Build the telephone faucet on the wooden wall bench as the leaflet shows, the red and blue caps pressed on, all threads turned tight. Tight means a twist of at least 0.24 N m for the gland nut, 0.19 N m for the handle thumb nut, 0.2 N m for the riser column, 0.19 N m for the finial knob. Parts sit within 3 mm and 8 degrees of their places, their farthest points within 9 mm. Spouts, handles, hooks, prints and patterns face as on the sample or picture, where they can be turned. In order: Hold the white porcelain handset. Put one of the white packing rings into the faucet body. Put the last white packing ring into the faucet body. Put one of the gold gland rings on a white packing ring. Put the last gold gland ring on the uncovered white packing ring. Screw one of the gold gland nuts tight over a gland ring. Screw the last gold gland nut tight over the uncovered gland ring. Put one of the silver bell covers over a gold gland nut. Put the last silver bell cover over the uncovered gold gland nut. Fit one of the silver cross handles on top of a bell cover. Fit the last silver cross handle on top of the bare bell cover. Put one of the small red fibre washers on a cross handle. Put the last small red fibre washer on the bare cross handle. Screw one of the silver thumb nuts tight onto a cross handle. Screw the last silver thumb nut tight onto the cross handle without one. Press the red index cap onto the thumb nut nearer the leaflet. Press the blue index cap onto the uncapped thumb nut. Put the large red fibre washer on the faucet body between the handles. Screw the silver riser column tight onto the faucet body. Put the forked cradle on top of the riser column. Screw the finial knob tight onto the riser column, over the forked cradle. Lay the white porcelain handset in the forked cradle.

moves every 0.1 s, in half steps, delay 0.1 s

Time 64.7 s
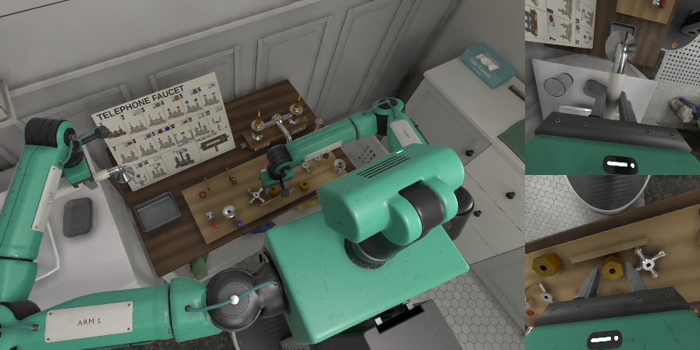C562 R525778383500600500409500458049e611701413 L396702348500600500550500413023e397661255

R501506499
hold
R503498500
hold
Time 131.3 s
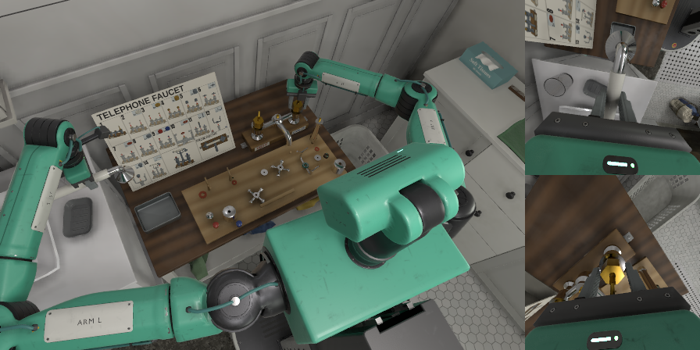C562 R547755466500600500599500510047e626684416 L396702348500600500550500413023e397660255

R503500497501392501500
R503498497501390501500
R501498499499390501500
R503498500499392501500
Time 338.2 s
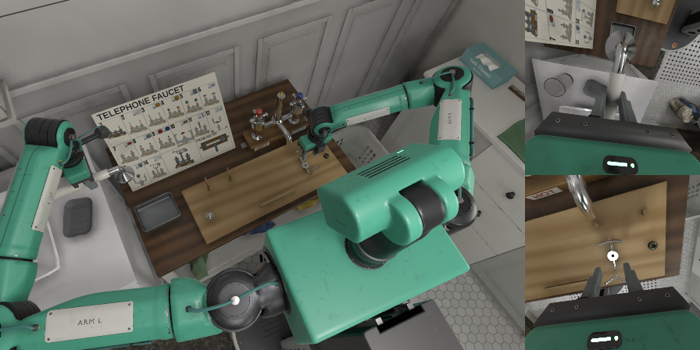C562 R558761412500600500589500545040e643666414 L396701348500600500550501413023e397661255

R501508499500502500500
R501518499
R503530500500502500500
R503544500500504500500
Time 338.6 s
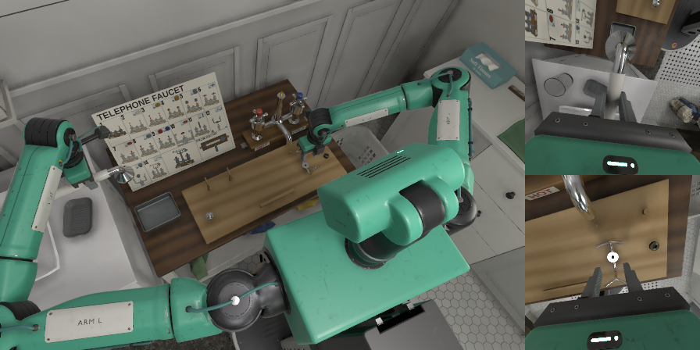C562 R557764412500600500590500544040e642667414 L396702348500600500550500413023e397661255

R503552500
R503552500500502500500
R501548499
R501540499e485522502
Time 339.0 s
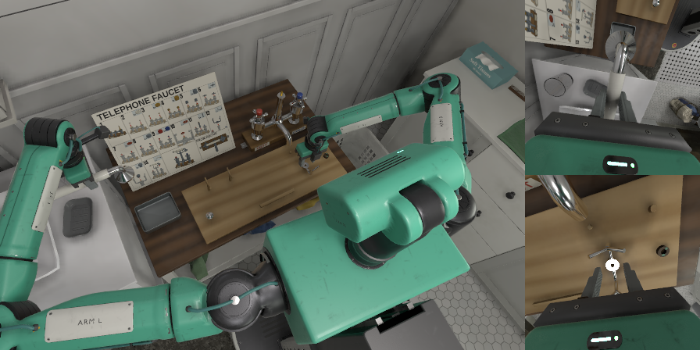C562 R558776412500600499591500542040e640674415 L396702348500600500550500413023e397661255

R504528498e487512502
R504516498
R501506499
hold
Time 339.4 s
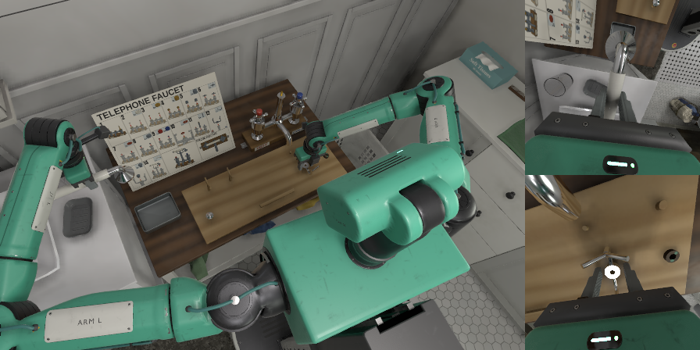C562 R558782412500600500591500542040e638677415 L396702348500600500550500413023e397661255

hold
hold
R504498498501500501460
hold
hold
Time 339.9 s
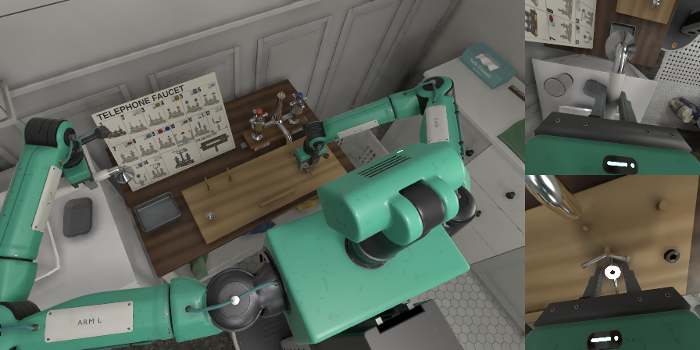C562 R558782412500600500591500542027e638677415 L396702348500600500550500413023e397661255

hold
R500492500500502500500
R500482500
R493464510500508500500
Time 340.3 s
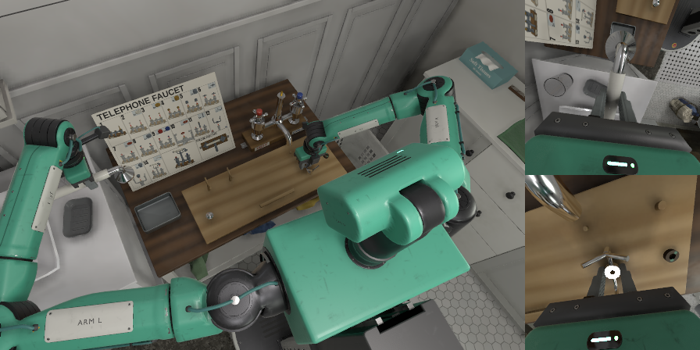C562 R557781412500600500591500542027e638677415 L396702348500600500550500413023e397661255

R485444525500522500500
R475428536500538500500
R469420542500552500500e486464506
R468416547500560500500e480464506
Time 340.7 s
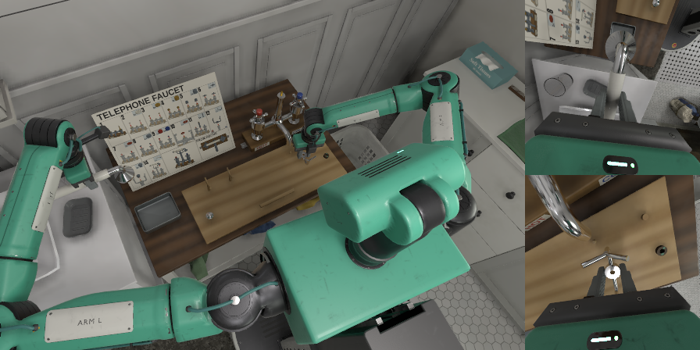C562 R552765420500600500599500515027e637670416 L396701348500600500550500413023e397660255

R468416549500560500500e480466506
R468418547500560500500e472468507
R466416545500560500500e473466505
R467414548500560500500e468464506 Le499500507
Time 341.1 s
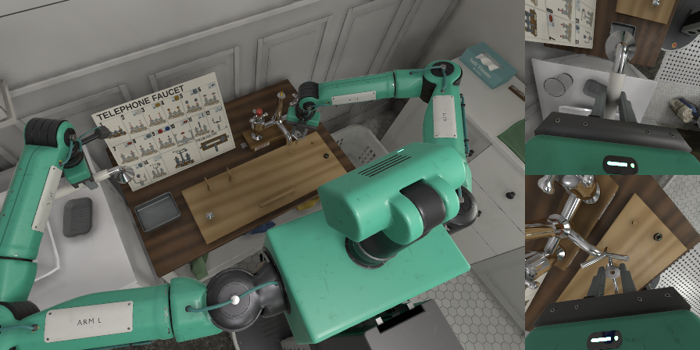C562 R545749429500600500597500474027e634664417 L396701348500600500550500413023e397660255

R467418548499560499500
R467416548500560500500
R469420545500560500500
R468416547500556500500
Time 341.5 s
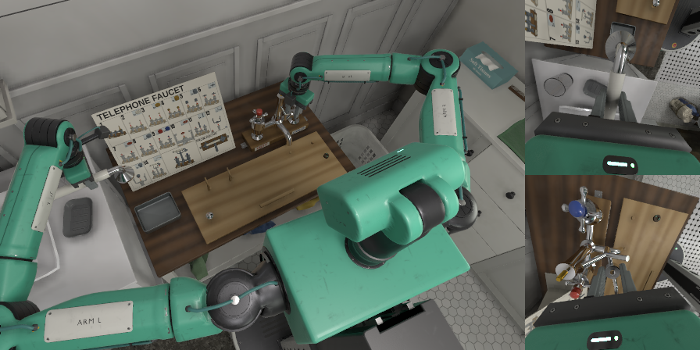C562 R537731440500600500574500433027e627656418 L396702348500600500550500413023e397660255

R469420545501548499500
R476434538503532500500
R485454525501516501500
R493474513
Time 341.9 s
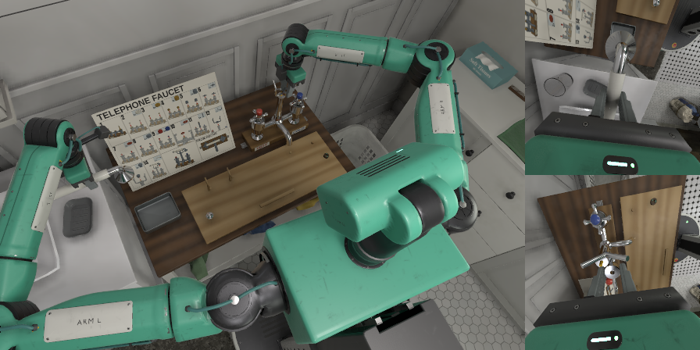C562 R530715450500600500550500413027e619649418 L396702348500600500550500413023e397660255

R499490504500500500500
R503496500
hold
hold
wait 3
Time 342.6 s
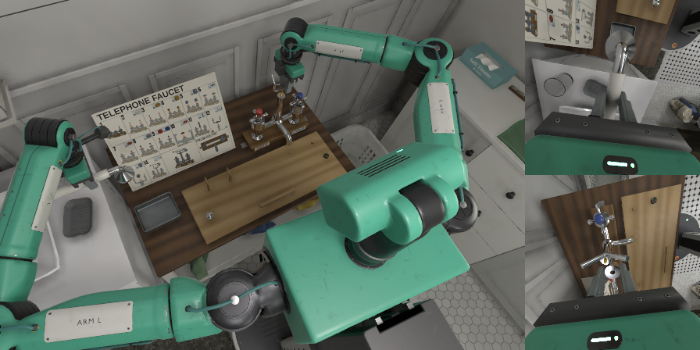C562 R529713451500600500549500413027e618648418 L396702348500600500550500413023e397660255

R501502501
R499506507500498500500
R496514513500496500500
R496522516500496500500
R498528511
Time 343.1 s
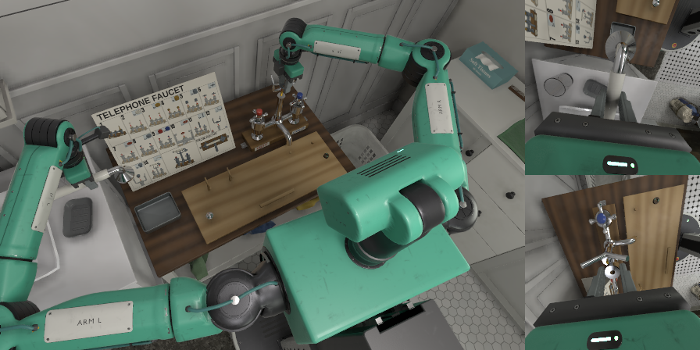C562 R528715453500600500550500414027e616650418 L396702348500600500550500413023e397660255

R502528504501498501500
R504522498
R504514498
hold
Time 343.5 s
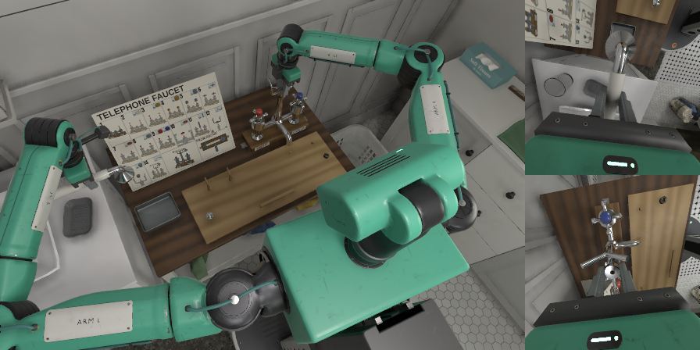C562 R528722454500600500552500415027e615653418 L396702348500600500550500413023e397660255

hold
hold
R504500498
R504506498
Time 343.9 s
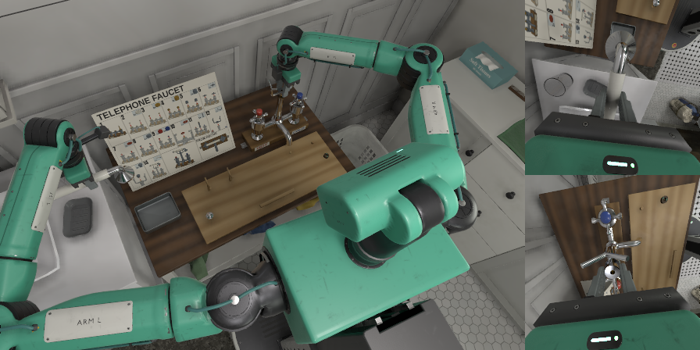C562 R528723454500600500552500415027e615654419 L396702348500600500550500413023e397660255

R504512498
R503514497
R503512497
R501506499499500501500
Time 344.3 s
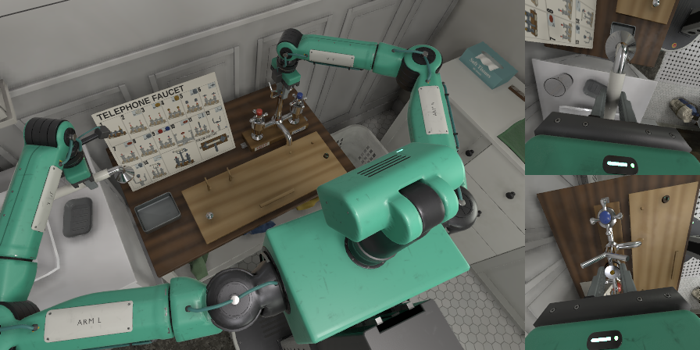C562 R528726454500600500552500415027e614655419 L396702348500600500550500413023e397660255

R503502500
hold
R504500498
hold
R504500498500500500512
hold
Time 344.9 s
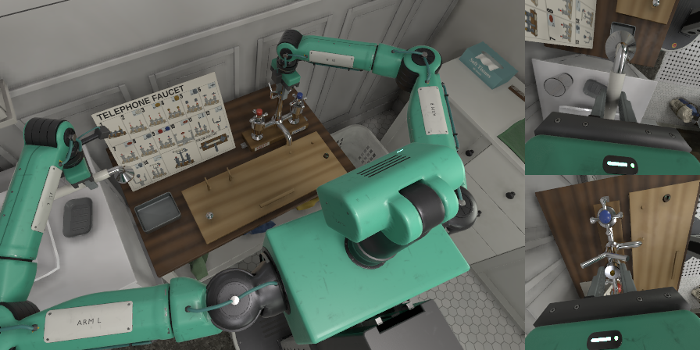C562 R528726454499600500552500415027e614655419 L396702348500600500550500413023e397660255

hold
hold
hold
hold
R501482499
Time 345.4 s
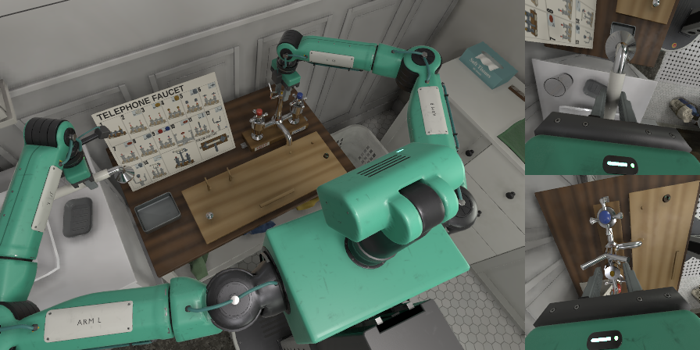C562 R528726454500600500552500415039e614656419 L396702348500600500550500413023e397660255

R503462497e494476497
R500434492e493464496
R494412480500498500500
R483408462500490500500
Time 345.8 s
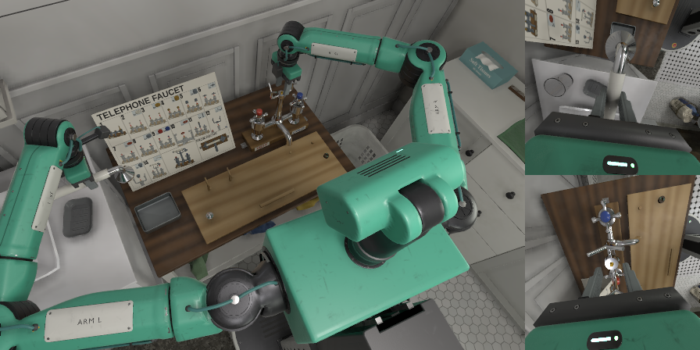C562 R527716453499600500552500415039e615651418 L396702348500600500550500413023e397661255

R471420446500478500500
R460444428500460500500
R453464416500446500500
R450482410500440500500
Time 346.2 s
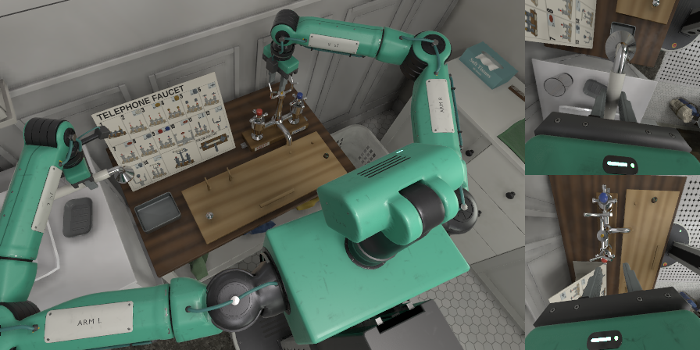C562 R519701440500600500570500429039e612642417 L396702348500600500550500413023e397661255

R448496409500440500500
R448506409500440500500
R450512410499440501500
R451522411499438501500
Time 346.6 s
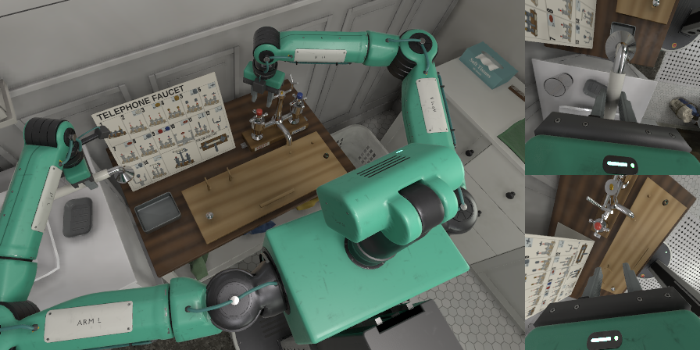C562 R507701420500600500595500468039e602641416 L396702348500600500550500413023e397661255

R451532414501440501500
R454540417501440501500
R456550418499438501500
R459558427499440501500
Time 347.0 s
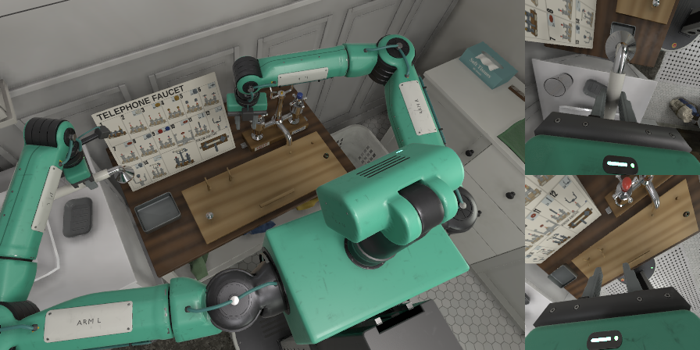C562 R495709401500600501599500516039e590645415 L396702348500600500550500413023e397661255

R460566431499440501500e440536488
R463572434500440500500
R466574436500440500500
R466574439500440503500
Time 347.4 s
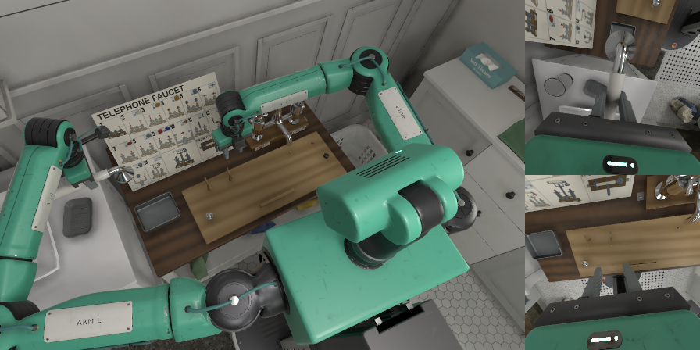C562 R485727384501600500577500563039e574656412 L396702348500600500550500413023e397661255

R466578439500440503500
R466576439499440501500
R466578439500438500500
R466576439501442501500
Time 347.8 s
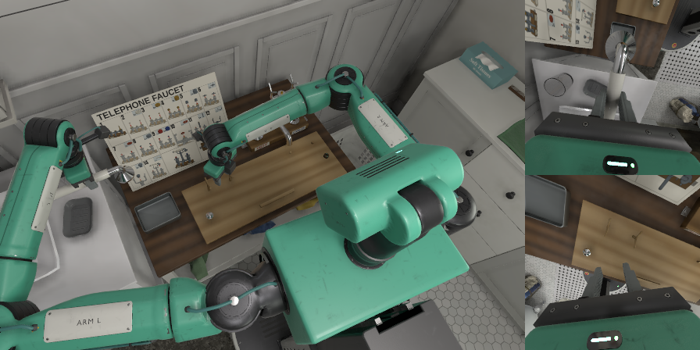C562 R478742372500600500545500589039e564665408 L396702348500600500550500413023e397661255

R466576439500446503500
R468574440499458501500
R471570446499474501500
R480554463501488501500
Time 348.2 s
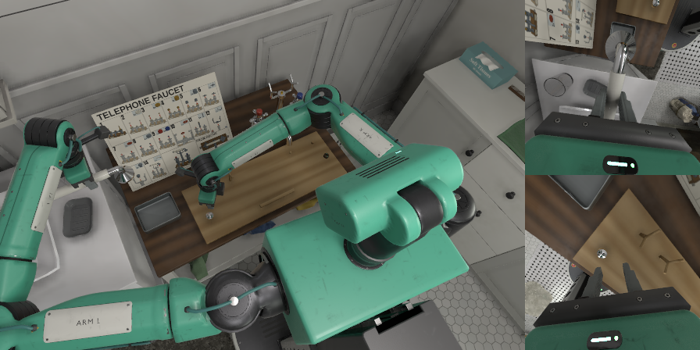C562 R470760359500600500510500600039e552676399 L396702348500600500550500413023e397661255

R492536479501496501500
R500518492
hold
hold
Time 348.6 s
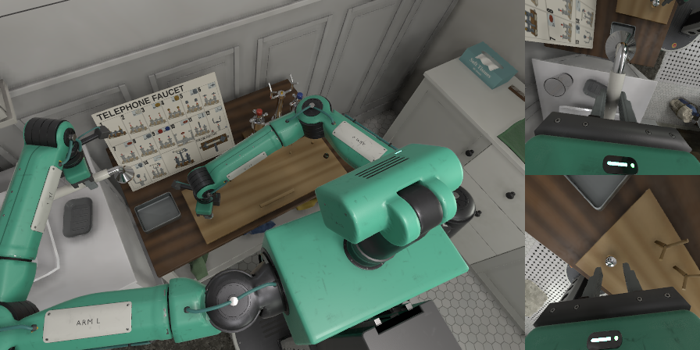C562 R467767355500600500506500600039e547682395 L396702348500600500550500413023e397661256

hold
hold
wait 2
R503504497
R503514497
